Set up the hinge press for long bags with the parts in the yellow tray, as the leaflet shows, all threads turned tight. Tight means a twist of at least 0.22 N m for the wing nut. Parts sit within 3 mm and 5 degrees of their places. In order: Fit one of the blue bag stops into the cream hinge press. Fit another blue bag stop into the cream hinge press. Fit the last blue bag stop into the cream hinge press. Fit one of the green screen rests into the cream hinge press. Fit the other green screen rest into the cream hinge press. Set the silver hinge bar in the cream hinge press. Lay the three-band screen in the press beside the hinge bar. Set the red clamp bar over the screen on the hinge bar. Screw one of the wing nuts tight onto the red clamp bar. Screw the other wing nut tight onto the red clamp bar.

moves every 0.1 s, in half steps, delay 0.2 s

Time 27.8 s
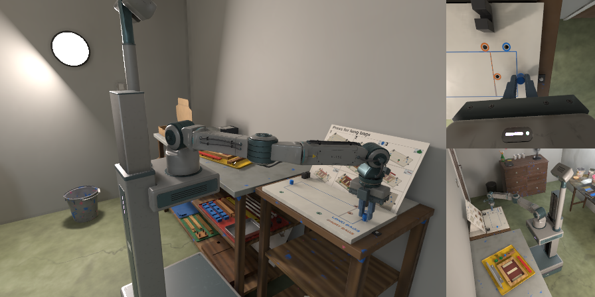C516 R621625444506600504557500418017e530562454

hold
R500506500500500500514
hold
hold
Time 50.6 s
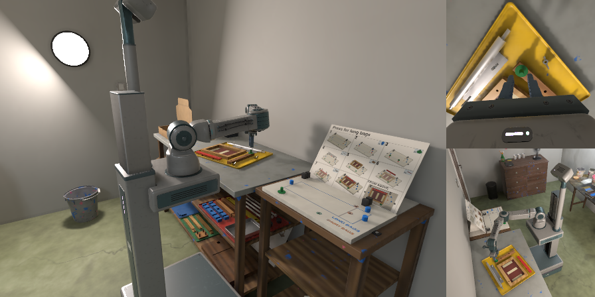C516 R542616636500600500507500400029e540554548

R500526500
R500514500500500500471
R500504500
hold
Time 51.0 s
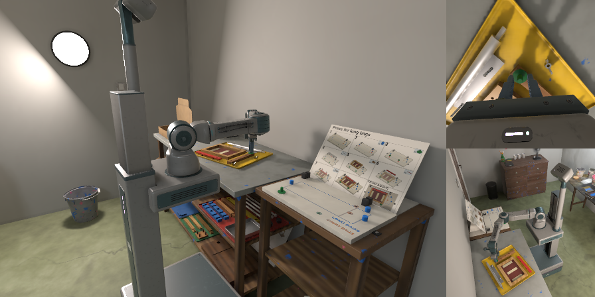C516 R542623635500600500507500400029e540559547

hold
R500498500
R500478500
R500454494
R508432469e510466469
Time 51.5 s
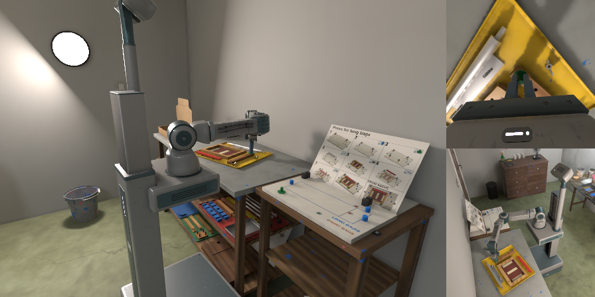C516 R542624635500600500507500400012e540559548

R515428437e519462439
R524448405e527468407
R529474385e528482386
R532492376e523494379
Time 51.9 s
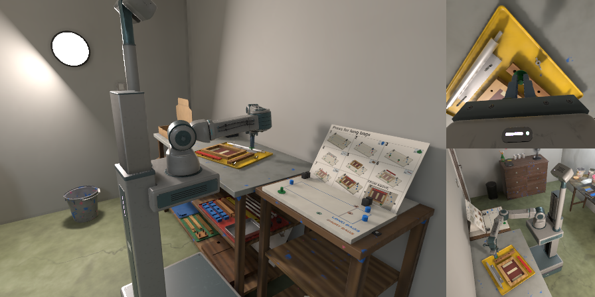C516 R544612629500600500507500400012e542552541

R530500375e515496379
R529502376e506498380
R529500376e499502381
R530500375e491500381
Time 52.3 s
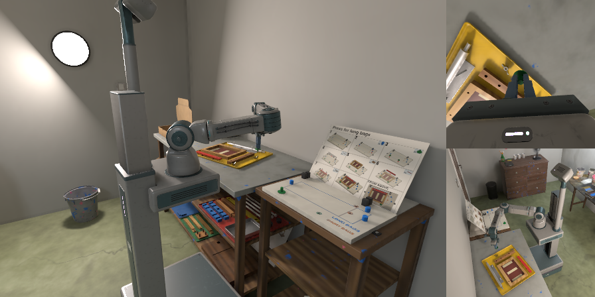C516 R550608604500600501507501400012e547550516

R530500375e482498382
R529502376e475502386
R530500377e468504388
R530500377e461502392
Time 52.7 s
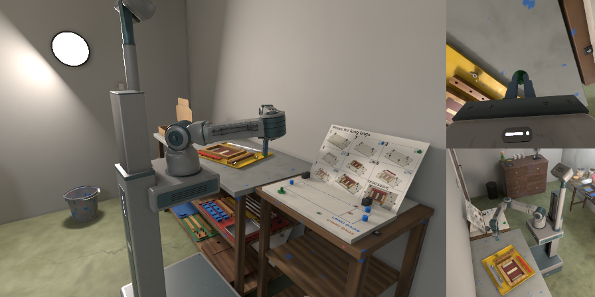C516 R556608578500600501507501400012e545550490

R529500376e456502398
R529500376497500500500e453506407
R530500377e448504410
R530500377e444506414
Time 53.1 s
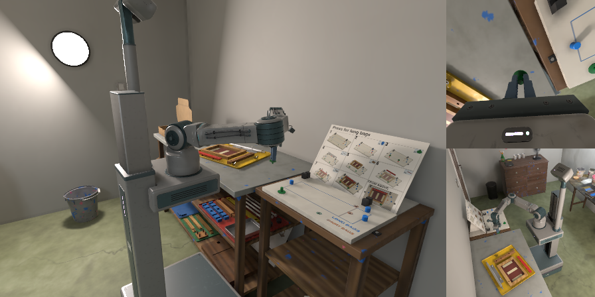C516 R562608552500600501507501400012e537550467

R530500377e441506420
R530500377e440504427
R530500377e443504438
R530500377e445504445
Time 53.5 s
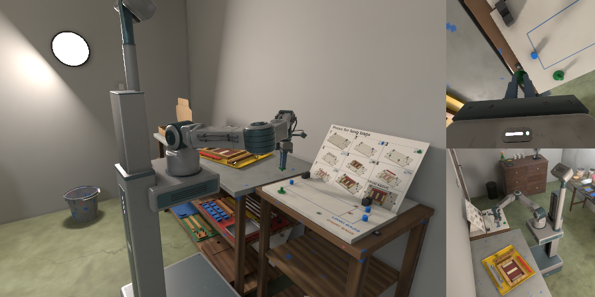C516 R568608526500600500508500400012e526552449

R532498376e445504451
R530498375e448502456
R529498376e457508465
R530500377e458504469
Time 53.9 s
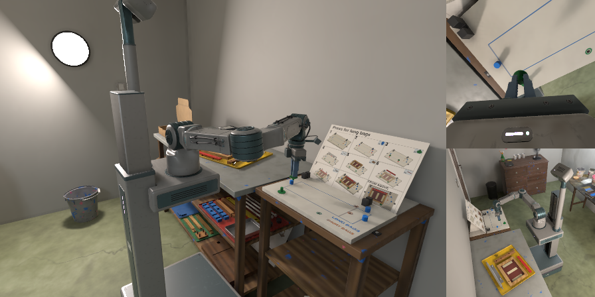C516 R575609500500600501508501400012e513553437

R532502379e465506476
R530506380e471504481
R528516389e480508486
R520528420e487520490
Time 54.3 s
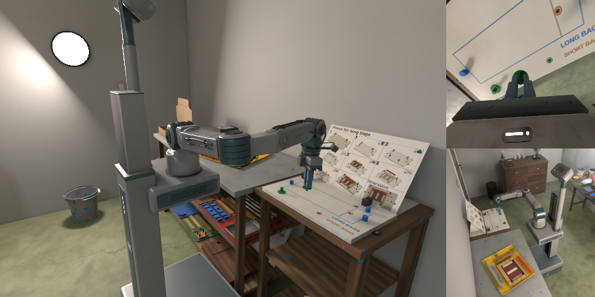C516 R581609474500600501508501400012e505554430

R510532454
R505522483
R501508496
hold
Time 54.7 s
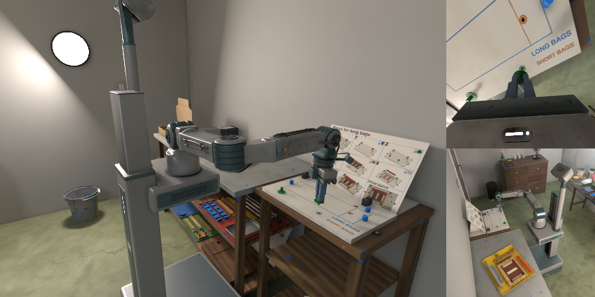C516 R585614457500600501508501400012e502557428

hold
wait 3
R500500503
hold
hold
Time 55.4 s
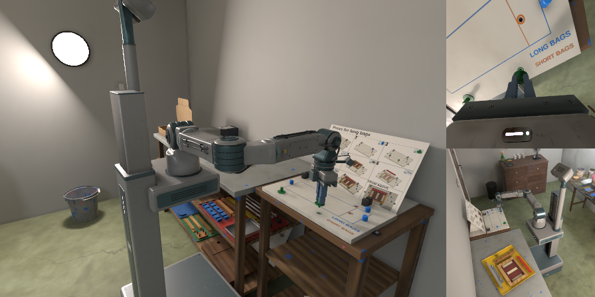C516 R585615456500600500508500400012e502558428

hold
R501520499
R506540497
R504540498
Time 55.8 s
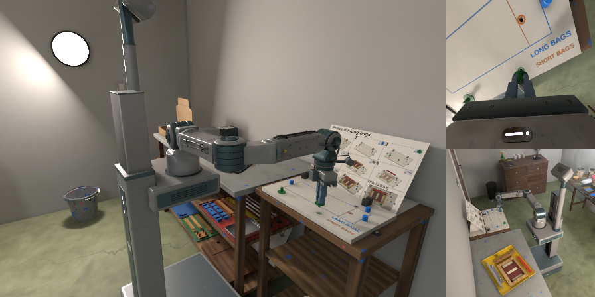C516 R585615456500600500508500400012e502558428

R503526500
R500524500e500520497
R500528500
R500518500
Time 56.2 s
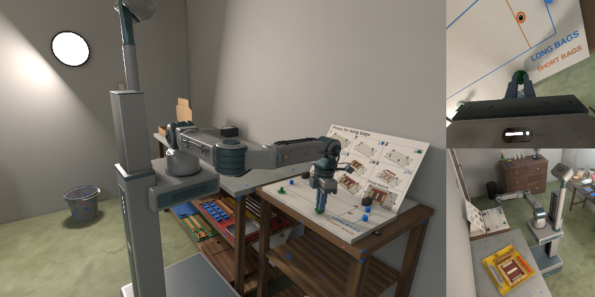C516 R586622456500600500508500400012e502561428

hold
hold
R500508500500500500514
hold
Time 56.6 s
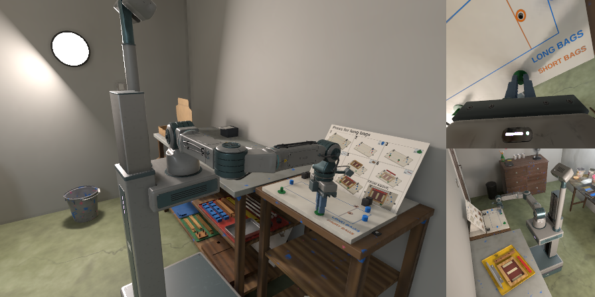C516 R586624456500600500508500400012e502563428

hold
hold
R500486500
R500464500
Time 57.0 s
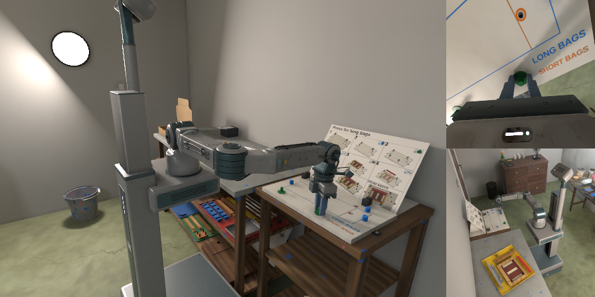C516 R586626456500600500508500400026e502564428

R495446520500502500503e501474501
R487440554499506501500e512470508
R480452588499510504500e522474515
R474472613500512506500e526478519
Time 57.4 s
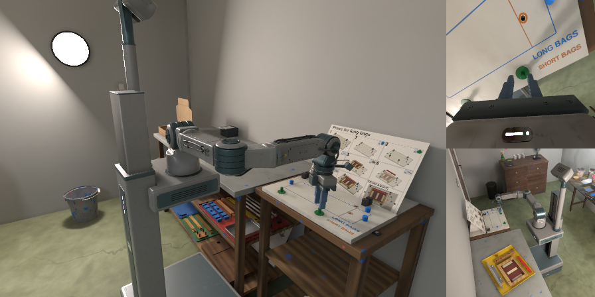C516 R585618459500600500506500400029e502560428

R468492624500514506504e536490526
R468500627500514506500e542496531
R470500628502514507500e549500538
R470500628502514507500e551498542
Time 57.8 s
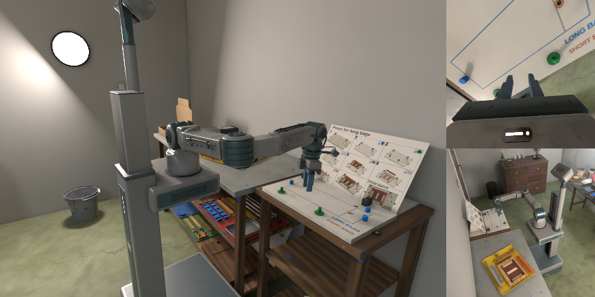C516 R580612482496600499497499400033e508556432

R470500628502514504500e552500547
R470502628502514504500e554498554
R470500628503514506503e557498562
R470500628502514507500e557500568
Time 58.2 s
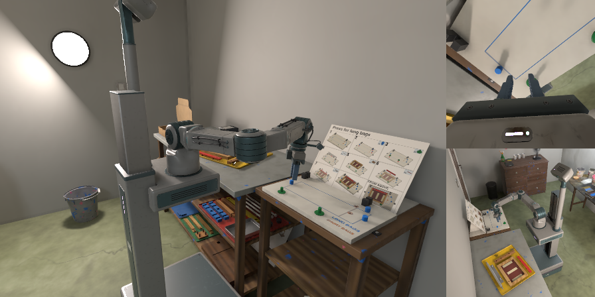C516 R573612509493600500487500401033e518555441

R468498630503514506500e557500576
R470502628503516506500e553502578
R470500628503516506500e551502583
R470500628503514506500e548504589
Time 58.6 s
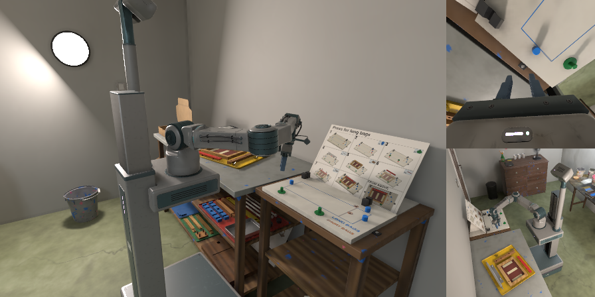C516 R567612536488599502477500403036e531555455

R470500628503514506500e542500592
R470500628503514506500e538504596
R470498628502514504500e533504599
R470498628503514503500e527502605
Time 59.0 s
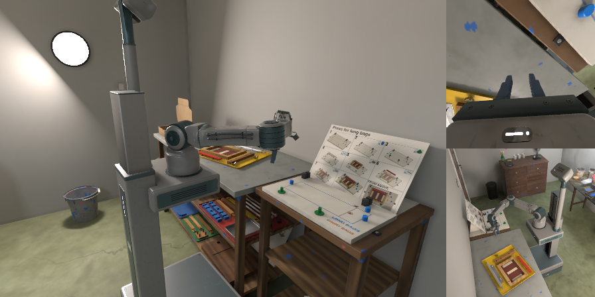C516 R561613563484599505466500406036e541555474

R470500628504514504500e520502604
R470500628504514504500e514506607
R470500628503514506500e507508609
R470498628503514506500e500506610
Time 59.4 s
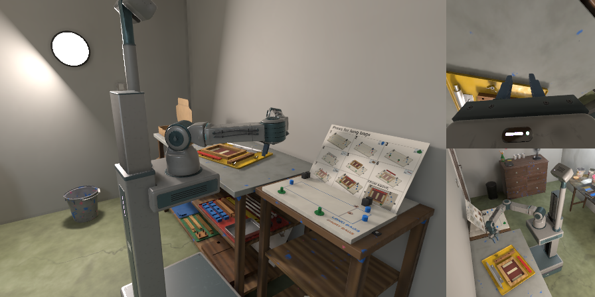C516 R555612590482598508457500410036e547555496

R471498630504514504500e493504612
R471498630504514504500e486506614
R468500630504514504500e478504614
R471498630504514504500e469504614
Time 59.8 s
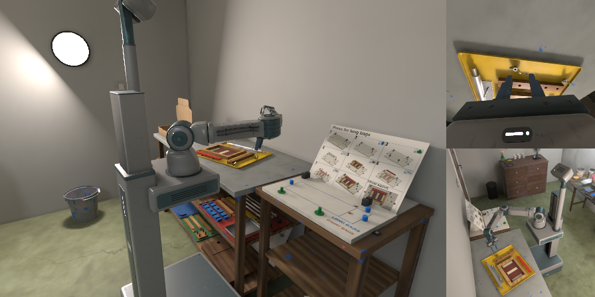C516 R548612617479597512448499415036e547556520

R471496630506514503500e462510616
R471498630506514503500e453508617
R470502628504516504500e440504619
R473504628504516504500e426508620
